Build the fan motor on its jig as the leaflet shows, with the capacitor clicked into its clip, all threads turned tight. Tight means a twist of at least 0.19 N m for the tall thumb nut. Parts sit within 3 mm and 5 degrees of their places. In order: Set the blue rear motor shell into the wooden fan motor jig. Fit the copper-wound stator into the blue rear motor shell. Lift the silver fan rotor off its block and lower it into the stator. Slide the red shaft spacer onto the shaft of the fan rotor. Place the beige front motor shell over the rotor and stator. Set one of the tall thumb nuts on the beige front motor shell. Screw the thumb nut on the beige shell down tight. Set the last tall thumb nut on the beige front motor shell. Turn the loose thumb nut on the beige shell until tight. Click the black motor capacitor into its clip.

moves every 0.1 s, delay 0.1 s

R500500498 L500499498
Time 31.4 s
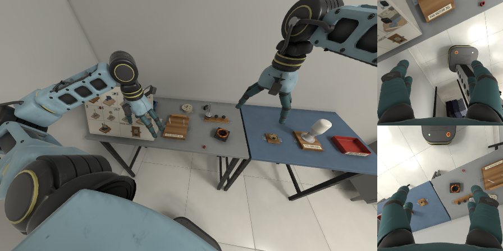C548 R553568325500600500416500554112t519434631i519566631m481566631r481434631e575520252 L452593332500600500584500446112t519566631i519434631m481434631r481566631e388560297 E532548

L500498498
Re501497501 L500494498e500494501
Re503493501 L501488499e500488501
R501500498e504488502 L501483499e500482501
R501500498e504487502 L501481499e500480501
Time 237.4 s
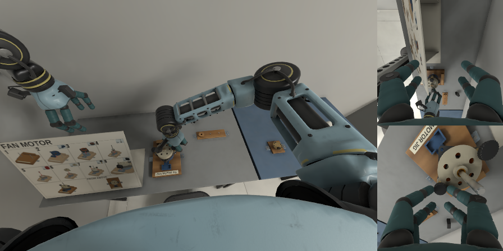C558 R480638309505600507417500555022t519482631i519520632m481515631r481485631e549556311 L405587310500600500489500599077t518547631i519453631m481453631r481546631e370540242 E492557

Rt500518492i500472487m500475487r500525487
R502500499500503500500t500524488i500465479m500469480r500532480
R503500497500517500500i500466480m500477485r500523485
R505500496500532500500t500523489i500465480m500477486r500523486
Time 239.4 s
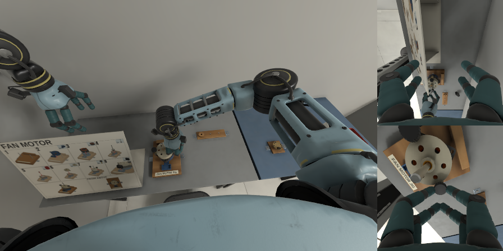C558 R482638303508600496544500590018t517484630i519518631m481505627r481495627e550561310 L405587310500600500489500599077t518547631i519453631m481453631r481546631e370540242 E492557

R498499494500537500500
Ri499465480
Ri499465479
Rt501522490i499465480
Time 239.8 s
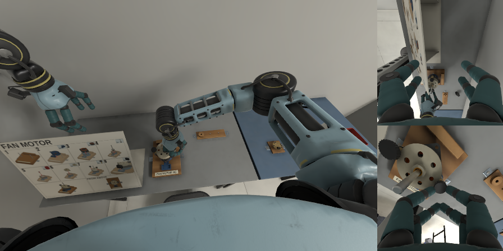C557 R481638302507600494570500572017t518484630i519517631m481505627r481495627e550562310 L405587310500600500489500599077t518547631i519453631m481453631r481546631e370540242 E492557

R500499501500501501500i499465480
Ri499465480
Ri498465479
Ri498465480
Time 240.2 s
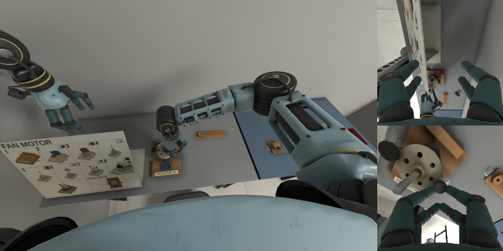C557 R481638302506600494570500571017t517484630i519517631m481505627r481495627e551562310 L405587310500600500489500599077t518547631i519453631m481453631r481546631e370540242 E492557

Rt501511496i499481492m500488493r500512493
Rt500501500i500501500m500501500r500501500
Rt500498500i500502500m500502500r500498500
Rt500496500i500504500m500504500r500496500
Rt501494500i500505500m500510501r500489501
Rt501493500i500505500m500512502r500488502
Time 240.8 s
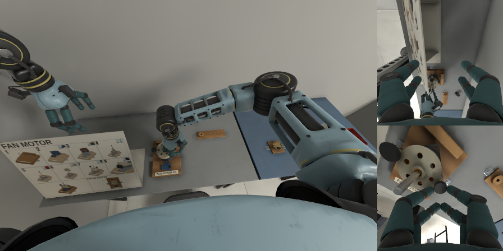C557 R481638302506600494570500571023t517481630i519520631m481508628r481493628e551562310 L405587310500600500489500599077t518547631i519453631m481453631r481546631e370540242 E492557

R501500499t501496501i500502500m500512503r500488503
Rt501499500r500492502
R502492501m500505502r500495502
R504477505501499501500t500501500m500503501r500497501
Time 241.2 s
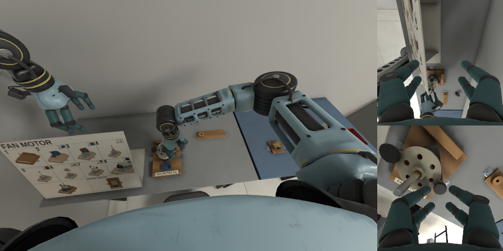C558 R481638302506600494570500571032t518476631i519524631m481520630r481480630e551562310 L405587310500600500489500599077t518547631i519453631m481453631r481546631e370540242 E492557

R511472518502498502500t500492501i500508500m500511501r500489501
R520480534504496503500
R527495548504494504500t500493500m500509500r500491500
R532506557505494505500i500504500
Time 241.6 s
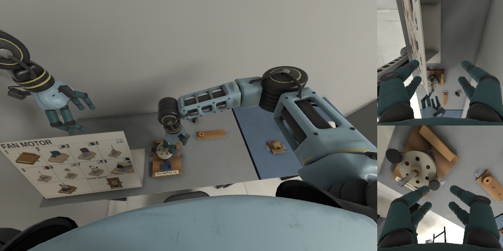C557 R485631309504600497568500573044t519470632i519529631m481529631r481471632e558558311 L405587310500600500489500599077t518547631i519453631m481453631r481546631e371540242 E492557

R533512560505493506500
R533514560506493507500
R533514560506493507500
R533514560506493507500
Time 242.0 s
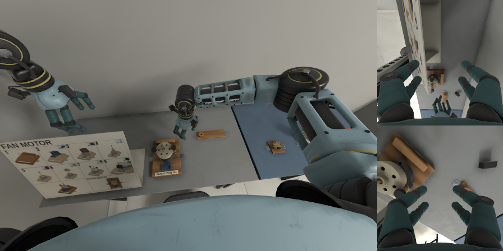C558 R494635329497600502562501578047t519468631i519532631m481532631r481468631e568559309 L405587310500600500489500599077t518547631i519453631m481453631r481546631e370540242 E492557

R534515560506494506500
R533516560506494507500
R530519553505495506500
R523524541504496505500
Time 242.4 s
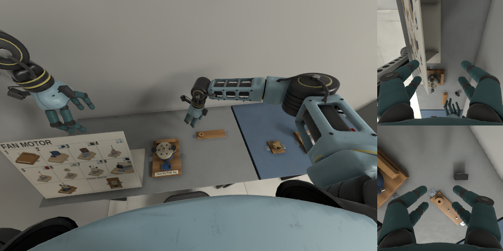C558 R503639346490599506557501582047t519468631i519532631m481532631r481468631e573561307 L405587310500600500489500599077t518547631i519453631m481453631r481546631e370540242 E492557

R515525526503497503500
R507521512
R502515504
hold
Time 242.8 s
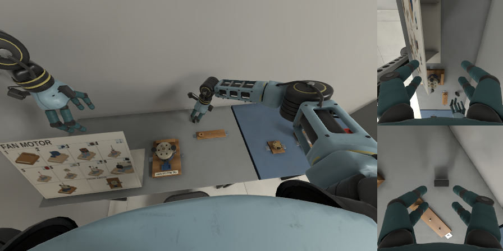C558 R509647357486599508554501584047t519468631i519532631m481532631r481468631e572566306 L405587310500600500489500599077t518547631i519453631m481453631r481546631e370540242 E492557

R500504499501500500500
hold
hold
R501500499
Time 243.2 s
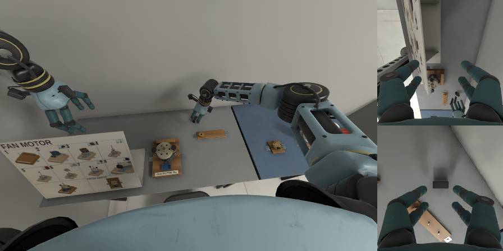C558 R509649358485599509554500584047t519468631i519532631m481532631r481468631e572567306 L405587310500600500489500599077t518547631i519453631m481453631r481546631e370540242 E492557

R501500499
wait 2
R501504499
R501509500
R501513500
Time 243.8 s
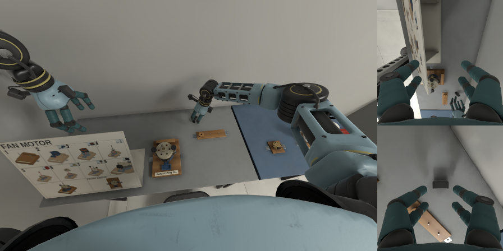C558 R509651358486599509554500584047t519468631i519532631m481532631r481468631e572567306 L405587310500600500489500599077t518547631i519453631m481453631r481546631e370540242 E492557

R501514500
R500515500
R500516499
R501515499
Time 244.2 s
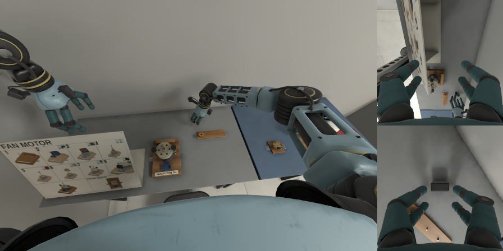C558 R509656358486599509554500584047t519468631i519532631m481532631r481468631e570570306 L405587310500600500489500599077t518547631i519453631m481453631r481546631e370540242 E492557

R501512499
R501508499
hold
hold
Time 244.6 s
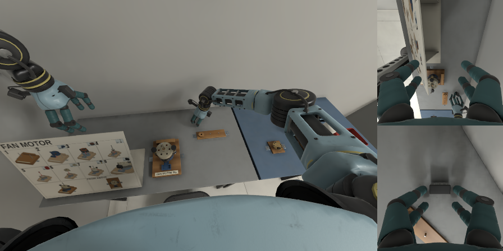C558 R510659358486599509554500584047t519468631i519532631m481532631r481468631e568572306 L405587310500600500489500599077t518547631i519453631m481453631r481546631e370540242 E492557

Rt500506500i500494500m500494500r500506500
Rt500503500i500496500m500496500r500504500
Rt500511498i500483496m500483496r500517496
Rt500505500i500495500m500495500r500505500
Rt500504500i500495500m500496500r500505500
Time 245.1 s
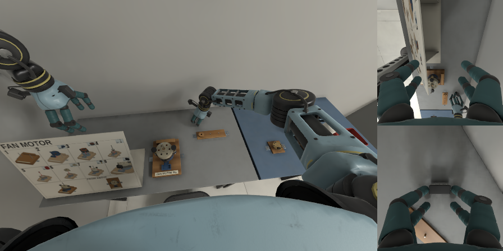C558 R510659358486599509554500584035t519474631i519525630m481523630r481477630e568572306 L405587310500600500489500599077t518547631i519453631m481453631r481546631e370540242 E492557

Rt500501500i500498500m500500501r500500501
Rt500511497i500481494m500484495r500516495
Rt500521492i500467485m500470486r500530486
R500498499t500526489i500461480m500465481r500535481
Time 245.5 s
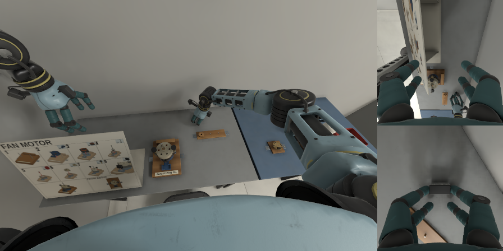C558 R510659358486599509554500584033t519475631i519524631m481516629r481484629e568572306 L405587310500600500489500599077t518547631i519453631m481453631r481546631e370540242 E492557

R500494499m500476486r500524486
R501489499t500527489i500460479m500480489r500520488
R501484499
R501481499
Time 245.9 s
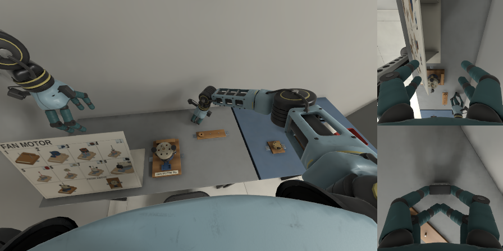C558 R509657358486599509554500584031t519476630i519524631m481505625r481495625e569571306 L405587310500600500489500599077t518547631i519453631m481453631r481546631e370540242 E492557

R501480498
R501482499
R501488499
hold
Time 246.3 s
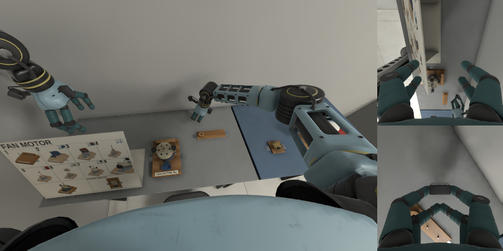C558 R510651358486599509554500584031t519476630i519524631m481505626r481495626e571568306 L405587310500600500489500599077t518547631i519453631m481453631r481546631e370540242 E492557

R501497499
hold
hold
hold
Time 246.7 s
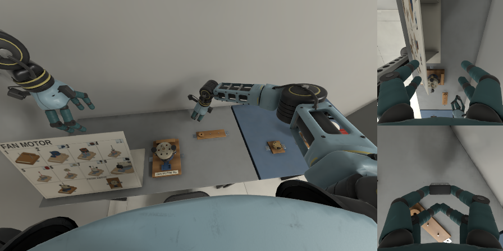C558 R510650358486599509554500584031t519476630i519524631m481505626r481495626e572568306 L405587310500600500489500599077t518547631i519453631m481453631r481546631e370540242 E492557

R500487491500503500500
R499476480500505500500e514483499
R499469464500510500500
R498470450500513500500
R497472440500516500500
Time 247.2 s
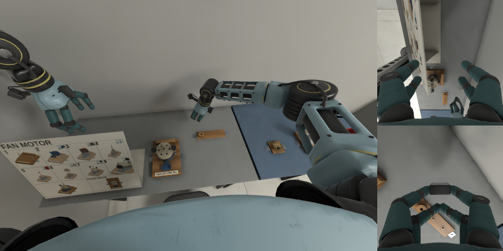C558 R509643351486598511559499580031t519476630i519524631m481505626r481495626e578562305 L405587310500600500489500599077t518547631i519453631m481453631r481546631e370540242 E492557

R497474436499517500500
R497475435499517501500
R497476436499517500500
R495477435499517500500
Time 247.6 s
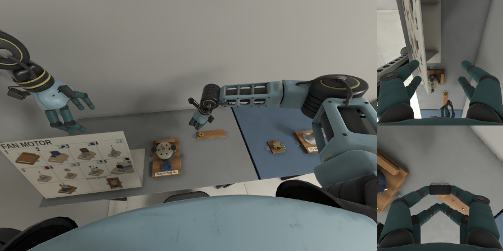C558 R508635332488598514573499568031t519476630i519524631m481505626r481495626e585558303 L405587310500600500489500599077t518547631i519453631m481453631r481546631e370540242 E492557

R491479436499518500500
R480485439499519500500
R469492444499519500500e465505516
R458500450499518500500e447509520
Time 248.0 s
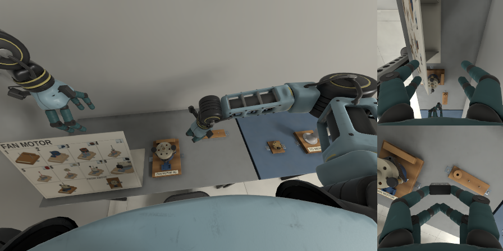C557 R505629314491598516584500554031t519476630i519524631m481505626r481495626e584557303 L405587310500600500489500599077t518547631i519453631m481453631r481546631e370540242 E492557

R451505454499518500500e437512519
R448507457499517500500
R447508458499517500500
R448509458500517501500
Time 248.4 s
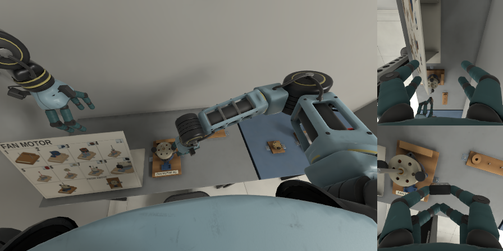C558 R490630299494598517594499535031t519476630i519524631m481505626r481495626e565561309 L405587310500600500489500599077t518547631i519453631m481453631r481546631e370540242 E492557

R450512459500517501500
R458520466500514501500
R468529474500511501500
R482535485
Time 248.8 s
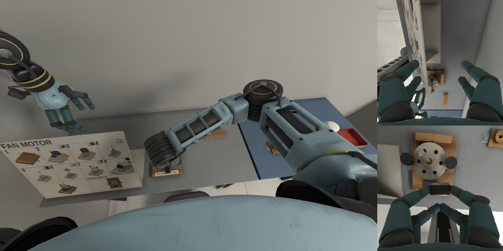C557 R472635285498599517599499516031t519476630i519524631m481505626r481495626e540570307 L405587310500600500489500599077t518547631i519453631m481453631r481546631e371540242 E492557

R492536493
R499529498
R501520499
R502511500
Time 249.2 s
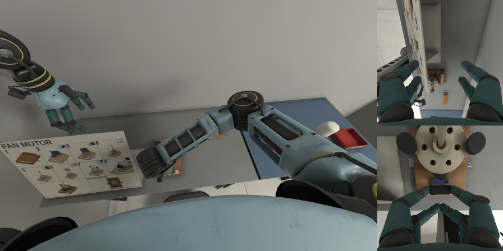C557 R468646282499599517599499512031t519476630i519524631m481505626r481495626e536575305 L405587310500600500489500599077t518547631i519453631m481453631r481546631e371540242 E492557

hold
R501502500
hold
R501500499
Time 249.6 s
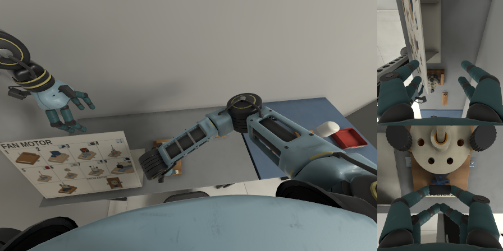C557 R469648283498598517599500512031t519476630i519524631m481505626r481495626e537575305 L405587310500600500489500599077t518547631i519453631m481453631r481546631e371540242 E492557

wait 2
R502502499
R502503500
R502504500
R502504500
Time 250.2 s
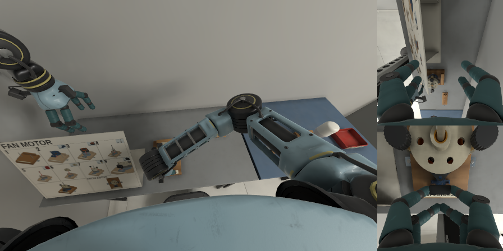C557 R469649283498598517599500512031t519476630i519524631m481505626r481495626e537576305 L405587310500600500489500599077t518547631i519453631m481453631r481546631e371540242 E492557

R502505499t500526490i500460478m500481487
R502505499
R501506499
R501506499
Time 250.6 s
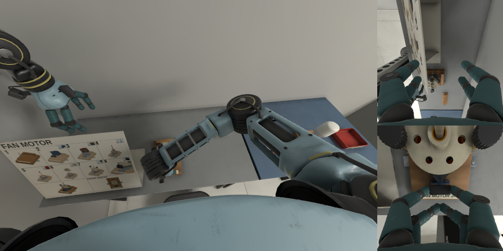C557 R469650283498598517599500512031t519476630i519524631m481505626r481495626e537576304 L405587310500600500489500599077t518547631i519453631m481453631r481546631e370540242 E492557

R501507499
R501508499
R501509499
R501511500
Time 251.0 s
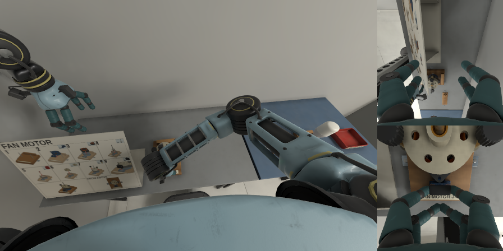C557 R469652283498598518599500512031t519476630i519524631m481505626r481495626e536577304 L405587310500600500489500599077t518547631i519453631m481453631r481546631e370540242 E492557

R501512500
R501513500
hold
hold
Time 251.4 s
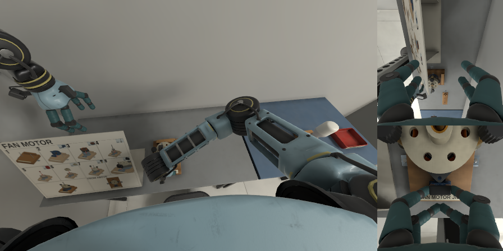C557 R468653283498598519599500512031t519477630i519524630m481505626r481495626e536578304 L405587310500600500489500599077t518547631i519453631m481453631r481546631e370540243 E492557

R502505500t500526489i500460480
R502502500
R502499500
R502497500
R502496500
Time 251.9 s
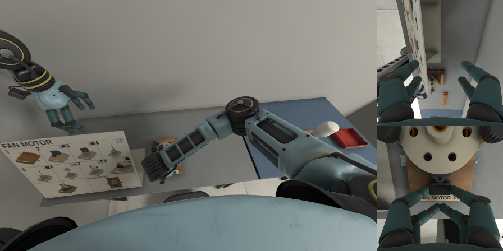C557 R469653283498598518599500512031t519477630i519524630m481505626r481495626e536578304 L405587310500600500489500599077t518547631i519453631m481453631r481546631e371540243 E492557

R502495499
hold
hold
hold
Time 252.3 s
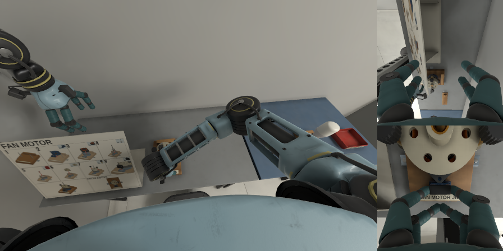C558 R469653282498599517599500512031t519477630i519524631m481505626r481495626e537577304 L405587310500600500489500599077t518547631i519453631m481453631r481546631e371540242 E492557

Rt500514496i500478492m500490494r500511494
R501497499t500499500i500500499m500501500r500501500
Rt500498500i500502500m500502500r500498500
Rt500496500i500504500m500504500r500496500
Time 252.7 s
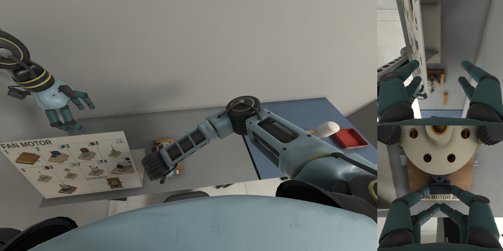C558 R469652282498599517599500512034t519475630i519525631m481507626r481494626e537577304 L405587310500600500489500599077t518547631i519453631m481453631r481546631e371540242 E492557

Rt500492500i500507499m500515502r500484502
Rt500491501i500508500m500519504r500481504
Rt500496501i500503500m500518504r500482504
Rt500501501m500513503r500487503
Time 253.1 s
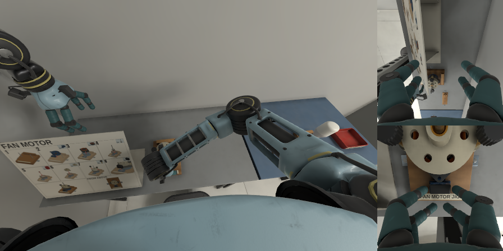C557 R469652283498598517599500512049t519467631i519532631m481520629r481480629e537577304 L405587310500600500489500599077t518547631i519453631m481453631r481546631e370540242 E492557

R503492500
R505477501m500505501r500495501
R513464505499500500500t500493500i500506500m500510501r500490501
R526458510497500500500r500491500
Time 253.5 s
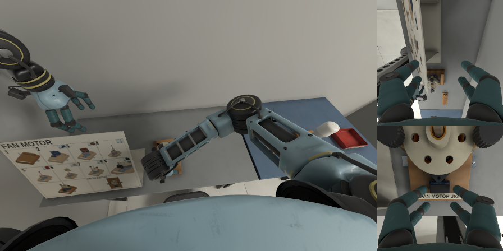C557 R470648283498599517599500512046t519469631i519531631m481530631r481470631e539574306 L405587310500600500489500599077t518547631i519453631m481453631r481546631e371540242 E492557

R539458517495500499500i500506500m500507500r500493500
R549462521493500499500
R554465524493500499500
R556468524493500499500
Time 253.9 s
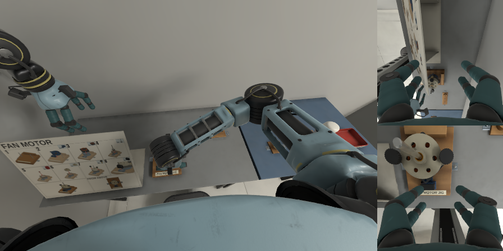C557 R482635288498599512599501512059t519462631i519537631m481538631r481463631e556567309 L405587310500600500489500599077t518547631i519453631m481453631r481546631e371540242 E492557

R556469524493500498500
R555470523493500498500
R548473520493500498500
R537479516
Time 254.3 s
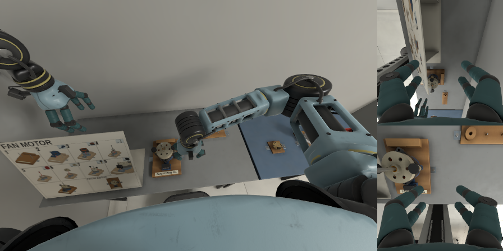C557 R499625296499600504599501512060t519462631i519538631m481538631r481462631e577560306 L405587310500600500489500599077t518547631i519453631m481453631r481546631e370540242 E492557

R524487510496500499500
R513494505
hold
R502499500
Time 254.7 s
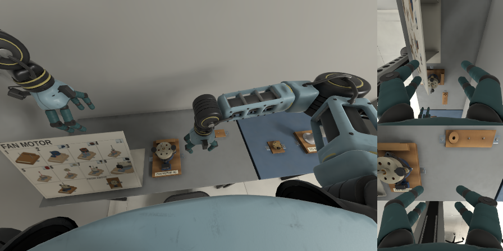C557 R507621300499600500599501512060t519462631i519538631m481538631r481462631e583558304 L405587310500600500489500599077t518547631i519453631m481453631r481546631e370540242 E492557

hold
hold
hold
hold
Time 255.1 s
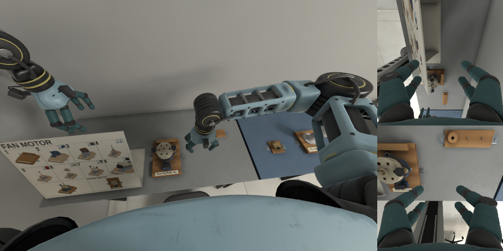C557 R507620300500600500599500512060t519462631i519538631m481538631r481462631e583558304 L405587310500600500489500599077t518547631i519453631m481453631r481546631e370540242 E492557

hold
hold
hold
hold
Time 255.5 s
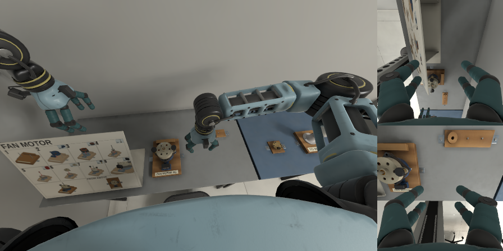C557 R507620300500600500599500512060t519462631i519538631m481538631r481462631e583558304 L405587310500600500489500599077t518547631i519453631m481453631r481546631e370540242 E492557

done
